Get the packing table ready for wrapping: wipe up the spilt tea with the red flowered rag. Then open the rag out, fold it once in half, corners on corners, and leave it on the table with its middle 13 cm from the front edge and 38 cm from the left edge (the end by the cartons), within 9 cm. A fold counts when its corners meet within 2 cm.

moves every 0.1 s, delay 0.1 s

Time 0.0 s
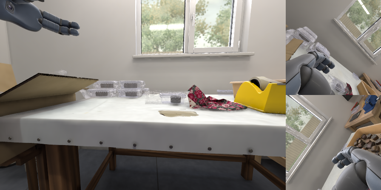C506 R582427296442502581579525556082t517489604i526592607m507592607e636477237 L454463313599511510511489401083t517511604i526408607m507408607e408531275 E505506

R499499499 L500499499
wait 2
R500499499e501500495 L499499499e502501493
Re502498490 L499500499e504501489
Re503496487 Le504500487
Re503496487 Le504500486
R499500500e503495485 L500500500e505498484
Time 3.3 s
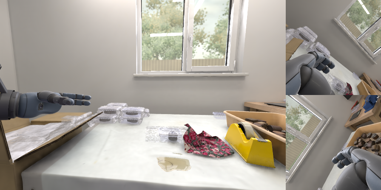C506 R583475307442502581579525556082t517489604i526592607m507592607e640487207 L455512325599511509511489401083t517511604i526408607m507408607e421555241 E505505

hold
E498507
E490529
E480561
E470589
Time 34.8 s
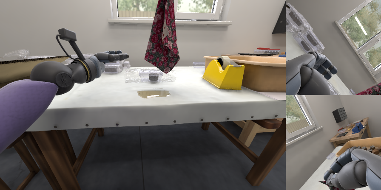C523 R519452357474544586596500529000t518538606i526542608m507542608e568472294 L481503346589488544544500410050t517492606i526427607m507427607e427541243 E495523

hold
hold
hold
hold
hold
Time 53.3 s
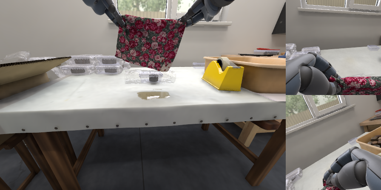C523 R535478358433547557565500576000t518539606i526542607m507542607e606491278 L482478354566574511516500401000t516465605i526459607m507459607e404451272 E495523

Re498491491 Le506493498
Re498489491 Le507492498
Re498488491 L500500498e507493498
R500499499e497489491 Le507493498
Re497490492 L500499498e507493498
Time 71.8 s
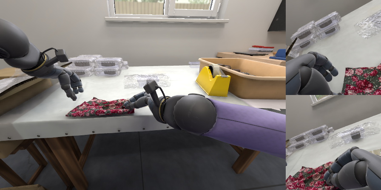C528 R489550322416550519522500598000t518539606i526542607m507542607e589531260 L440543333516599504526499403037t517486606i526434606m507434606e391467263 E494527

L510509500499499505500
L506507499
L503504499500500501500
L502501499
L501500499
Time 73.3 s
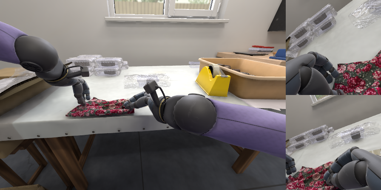C528 R489550322416550519522500598000t518539606i526542607m507542607e589531260 L443552334508600502527500404026t517480605i526438607m507438607e396472267 E494527

hold
L500499499t500496501i500505500m500505500
L500499498
L501499496t500495500i500505500m500505500
L501499496t500495500i500505500m500505500
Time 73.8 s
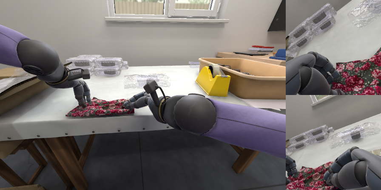C528 R489550322416550519522500598000t518539606i526542607m507542607e589531260 L443553334508600502527500404020t517478606i526442607m507442607e396472267 E494527

L501498496t500495500i500505500m500505500e501499501
L501498496t500495500i500505500m500505500e503497502
L501498496t500495500i500505500m500505500
L501498496t500494500i500505500m500505500
L501499496t500495500i500505500m500505500
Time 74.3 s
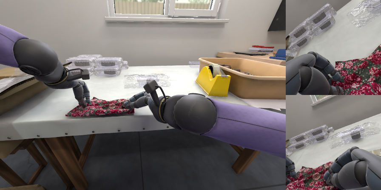C528 R489550322416550519522500598000t518539606i526542607m507542607e589530260 L444552333508600502527500404006t517471606i526450607m507450607e396471267 E494527

L501499496t500494500i500506500m500506500
L501499496t500494500i500506500m500506500
L501499496t500494500i500506500m500506500
Lt500493499
L500499498t501484494i500510494m500507496
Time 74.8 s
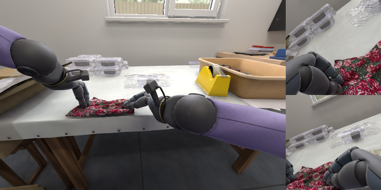C528 R489550322416550519522500598000t518539606i526542607m507542607e589531260 L444552331508600502527500404000t517467607i526455608m507455608e395471266 E494527

Lt503469486i500520488m500513493
Lt505460479i500526483m500517491
hold
Lt505462479
Li500524483
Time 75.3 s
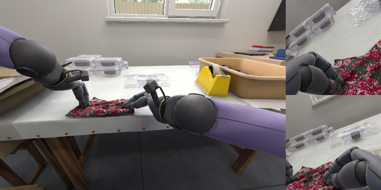C528 R489550322416550519522500598000t518539606i526542607m507542607e589531260 L444552331508600502527500404000t517464607i526458608m507458608e395471266 E494527

hold
L501498499
L500496498
L500494498
L499491497
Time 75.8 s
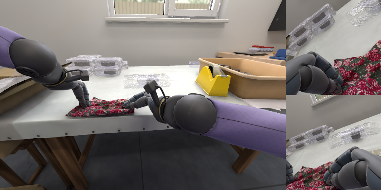C528 R489550322416550519522500598000t518539606i526542607m507542607e589531260 L444552331508600502527500404000t517465607i526458608m507458608e395470266 E494527

L499488496500500499500
L497485495501500496500
L496484493502500494500
L494484492503500491500
L494484491503500488500
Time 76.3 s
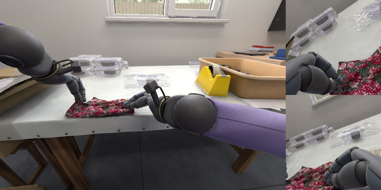C528 R489550322416550519522500598000t518539606i526542607m507542607e589531260 L443545328515599504527500404000t517464607i526458608m507458608e388468261 E494527

L493485490503500487500
L494485491504500488500e480500481
L495489493503500491500
L497493496501500494500
L499495498t505462479
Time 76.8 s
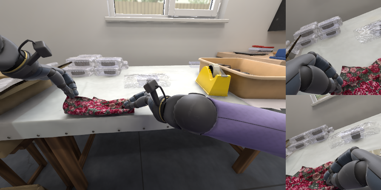C528 R489550322416550519522500598000t518539606i526542607m507542607e589530260 L440538325534593510527500404000t517464607i526458607m507458608e379468252 E494527

L500498498500500499500
hold
hold
R501496499 L500497499501500499500
R502492500 L500495499
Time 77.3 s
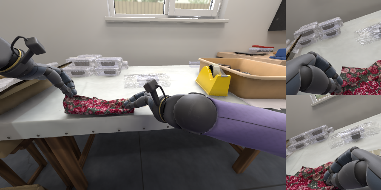C528 R489550322416550519522500598000t518539606i526542607m507542607e589530260 L440538324536593510527500404000t517464607i526458608m507458608e378468251 E494527

R503486502 L500492499501500497500
R504480503 L499488499501500496500
R505474504 L499484499501500495500
R505470505500499500500 L499480500502500495500
R504467507e505480516 L500475502
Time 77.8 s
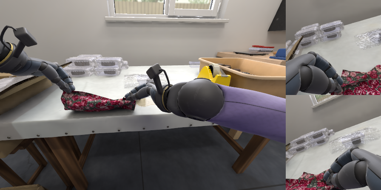C528 R491540324416550519522500598000t518539606i526542607m507542607e592525264 L440532324543590512527500404000t517464607i526458608m507458608e375467248 E494527

R504465509e504478517 L500472504501500498500
R504465510e502479515 L502470505
R503465510e501480515 L502468506
R503464510 L503467506500500499500
R504465510 L503467505e504483500
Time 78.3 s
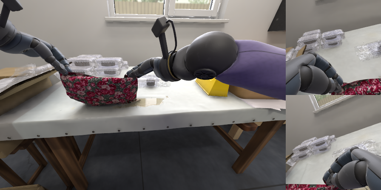C528 R492522329415550518521500598000t518539606i526542607m507542607e593515273 L440517328545588513527500404000t517464607i526458608m507458608e376459246 E494527

R505465509501500501500 L503467504501501497500e503484499
R506466507501500502500 L503468503502501494500
R506469504501500504500 L504470502502501491500
R506470503501500505500 L504470501503501489500
R506473502501500505500 L504474499503502490500
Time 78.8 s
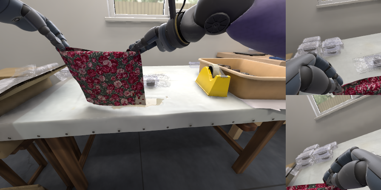C528 R495505334413546519522500598000t518540606i526542607m507542607e595507276 L442501330555583514525499403000t517464607i526458608m507458608e375455243 E494527

R504477500501499504500 L503478499503502491500
R503484500 L502484499502501493500
R503490500501500501500 L502490499501500496500
R502495500e502497502
L501497499e502496501
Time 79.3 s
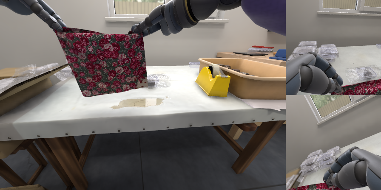C528 R497496335411541519521500598000t518540606i526542607m507542607e596504277 L443492330565574516524500403000t516464607i526458607m507458608e373456242 E494527

R500499499500500501500 Le501498501
hold
hold
hold
hold
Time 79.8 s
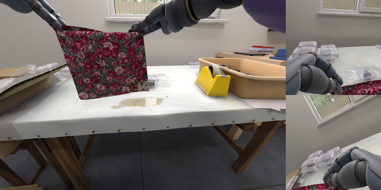C528 R496496335411541519521500598000t518540606i526542607m507542607e596504277 L443491330565574516524500403000t516464607i526458607m507458608e373455241 E494527

hold
hold
hold
hold
hold
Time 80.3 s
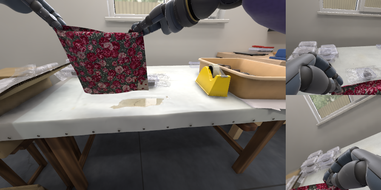C528 R496496335411541519521500598000t518540606i526542607m507542607e596504277 L443492330565574516524500403000t516464607i526458607m507458608e373455241 E494527

hold
hold
hold
hold
hold
